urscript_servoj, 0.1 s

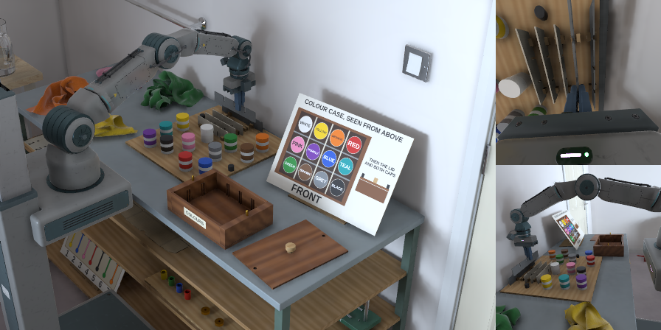R joints -9 66 -5 45 5 68 -85, 759 88 873, 1 0 -100, 100 1 1, 2. Torso joints 522. Base. Camera -776 -1735 2108, 56 64 -53, 76 -65 0
servoj([-0.1572, 1.1571, -0.0852, 0.7941, 0.0821, 1.1853, -1.4909])
rq_move(250)
set_torso([0.522])
set_base([0.000, 0.000, 0.0000])

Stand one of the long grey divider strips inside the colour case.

servoj([-0.1466, 1.0140, -0.1153, 0.9856, 0.1090, 1.1443, -1.5428])
rq_move(255)
set_base([0.000, 0.000, -0.0003])
